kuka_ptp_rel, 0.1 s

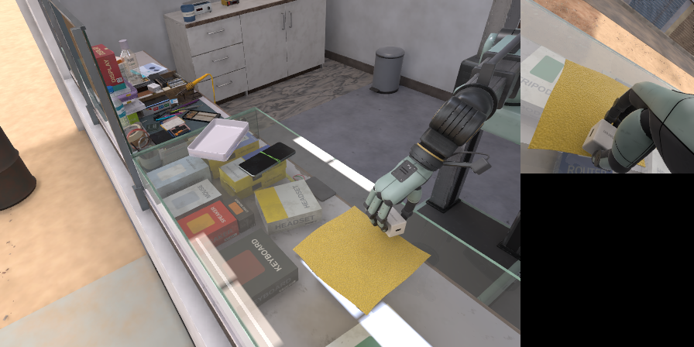R joints -15 95 88 88 -20 -63 33, 714 135 44, 0 0 -100, 97 -25 0, 31, tips 16 23 124, 21 69 125, 4 70 125, -12 69 122. Torso joints 605. Camera 1183 425 591, -39 -68 -62, -83 55 -9

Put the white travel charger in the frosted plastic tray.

PTP_REL {A1 -0.04, A2 0.59, A3 0.3, A4 0.3, A5 0.07, A6 -0.56, A7 -0.17}
GRIP(16.6)
